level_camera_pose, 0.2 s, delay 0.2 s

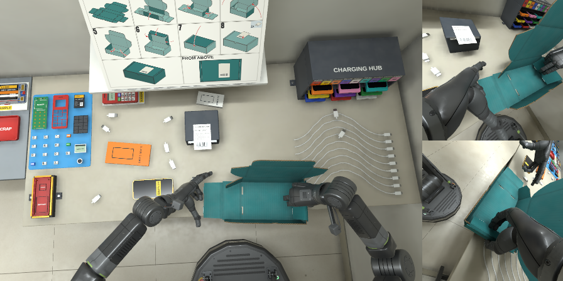R 308 1119 38, 25 97 0, -97 25 0, 30, tips 14 25 125, 23 69 124, 7 71 125, -10 43 56, -22 42 51. L -14 1093 34, 71 62 -35, -20 -30 -93, 96, tips 13 36 106, 26 -141 99, 4 -146 108, -13 -58 112, -27 -58 108. Base. Camera 1984, 0 98 22, 100 0 0
R577780259525597500403525500030t500500500i500500500m500500500r500500500l500500500 L496773259571562465480470407096t500500500i500500500m500500500r500500500l500500500 B500500500

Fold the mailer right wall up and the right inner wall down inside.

R577780259526597500403526500029t501503500i501504502m500501501r500497510l501497509 L502774260570561464479469407096i500500499m500495496r502515489l506515493
